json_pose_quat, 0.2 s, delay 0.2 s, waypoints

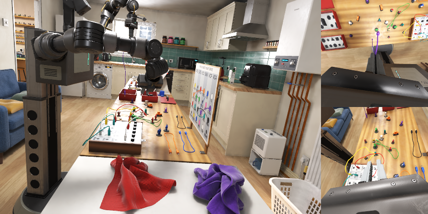R 548 -197 1031, -31 72 -62, 92 39 0, 14. L 350 264 1298, 3 -5 -100, -18 -98 4, 2. Base. Camera 712 -1259 1215, -7 97 -23, 99 10 10
{"right": {"position": [0.548, -0.197, 1.031], "rotation": [0.366, -0.497, -0.749, -0.241], "gripper": 0.014}, "left": {"position": [0.350, 0.264, 1.298], "rotation": [0.022, 0.996, -0.088, 0.015], "gripper": 0.002}, "base": [0.000, 0.000, 0.000]}

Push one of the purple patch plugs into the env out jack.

{"right": {"position": [0.549, -0.192, 1.031], "rotation": [0.367, -0.494, -0.751, -0.239]}, "left": {"position": [0.347, 0.267, 1.298], "rotation": [0.022, 0.996, -0.087, 0.016], "gripper": 0.000}}
